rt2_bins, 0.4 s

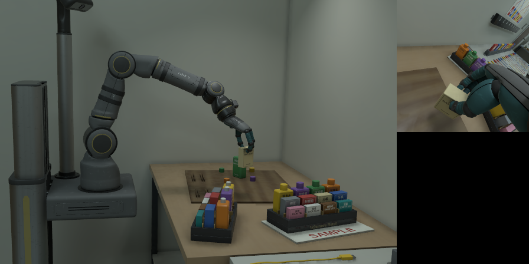R 534 -102 167, 24 10 -97, 43 -90 1, 20, tips 13 23 105, 18 54 105, 3 56 105. Base. Camera 70 -1605 470, 19 97 -16, 98 -19 2

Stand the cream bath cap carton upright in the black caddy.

0 101 61 138 127 129 166 239 128 128 128 128 128 128 128 128 128 128 128 128
